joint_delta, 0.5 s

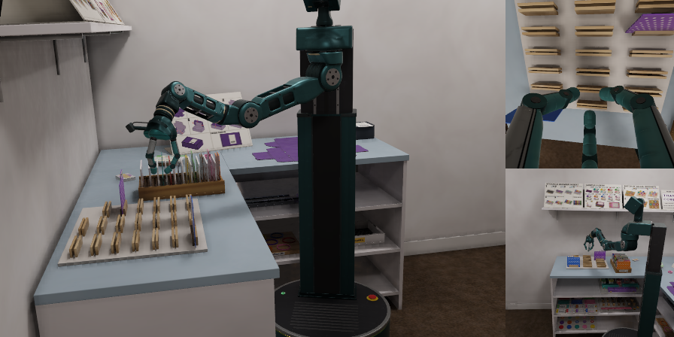R joints 51 67 51 29 -77 141, 548 -479 188, 15 -9 -98, -97 16 -17, 34, tips 0 -25 152, 21 12 152, -22 13 152. Torso joints 579. Base. Camera 2063 117 603, -95 -19 -26, -18 98 -4

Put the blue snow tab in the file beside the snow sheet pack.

R430472505576599580501t500500500i500500500m500500500 B500500500
